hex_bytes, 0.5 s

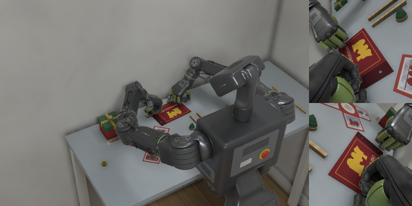R 127 1444 1708, -1 100 -1, -81 -2 -58, 0, tips 17 22 106, 19 31 83, 6 43 75, -10 40 66, -27 96 106. L -6 1437 1616, -1 100 -1, -82 -2 -57, 0, tips 17 -25 106, 19 -31 83, 6 -43 74, -10 -40 66, -22 -40 59. Base. Camera 2250, 0 64 77, 100 0 0

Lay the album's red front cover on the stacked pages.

7FD7FD85F800800800FEF8008008008008008008008008008008008007FC8127F88027FC85A800800800FF7800800800800800800800800800800800800800800800800800800
